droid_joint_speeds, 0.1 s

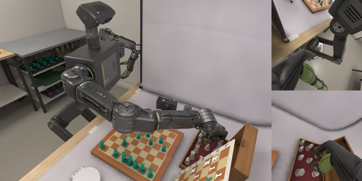R joints 86 25 -94 54 108 -49 -31, 653 -118 823, 1 1 -100, 61 79 1, 22, tips 15 28 124, 24 65 126, 6 65 126, -10 40 66, -22 39 60. L joints 85 137 -107 137 112 -99 -20, -15 347 855, -85 -20 -48, -49 63 60, 96, tips 15 12 123, 21 -106 124, 4 -106 125, -13 -107 122, -28 -104 102. Torso joints 318. Base. Camera 528 -740 1453, -30 78 -55, 94 35 -1

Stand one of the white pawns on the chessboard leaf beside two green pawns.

[-0.06, -0.02, 0.01, -0.03, -0.02, 0.04, -0.03, 0.77, 0.000, 0.000, 0.000, 0.000, 0.000, 0.000, 0.000, 0.000, 0.000, 0.000, 0.000, 0.000, 0.000, 0.000, 0.000, 0.00, 0.00, 0.00, 0.00, 0.00, 0.00, 0.00, 0.00, 0.000, 0.000, 0.000, 0.000, 0.000, 0.000, 0.000, 0.000, 0.000, 0.000, 0.000, 0.000, 0.000, 0.000, 0.000, 0.000, 0.000, 0.000, 0.00]
